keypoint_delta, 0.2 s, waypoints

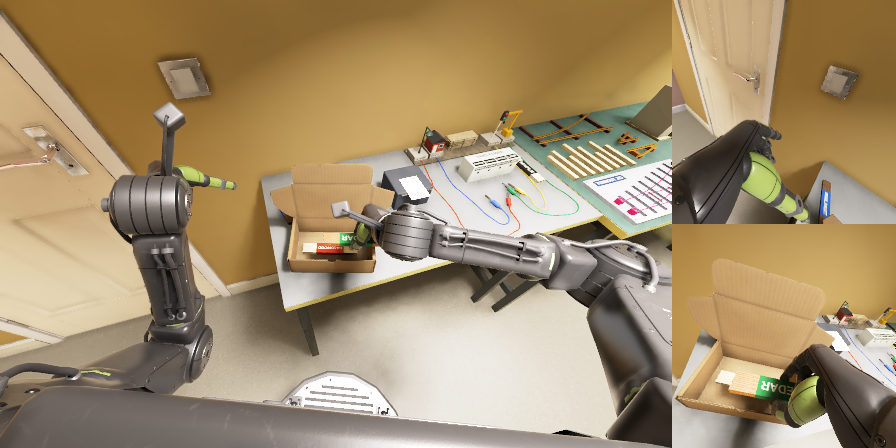R 46 485 336, -34 94 7, 22 0 98, 16, tips 17 24 124, 15 67 126, 6 44 65, -10 42 58, -21 41 52. L -258 339 375, 24 68 69, 94 1 -33, 72, tips 15 12 123, 16 -105 124, 6 -44 74, -10 -40 66, -21 -39 60. Base. Head 5 52. Camera 618, 0 79 61, 100 0 0

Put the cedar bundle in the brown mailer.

R486509510503500514497500486t500506499i501493499m500500500r500500500l500501499 L500500500496500502504500499t500500500i500500500m500500501r500500500l500500500 B500500500
